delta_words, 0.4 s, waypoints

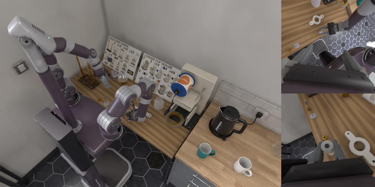R -100 1248 828, -41 69 60, 83 1 55, 33. L -224 915 848, 38 90 -22, 19 -30 -93, 94. Base. Camera 1352, -1 77 64, 100 1 0

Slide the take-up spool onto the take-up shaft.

R right 17 up 94 near 18 ccw 1 tipright 2 close 17 L right 0 B500500500
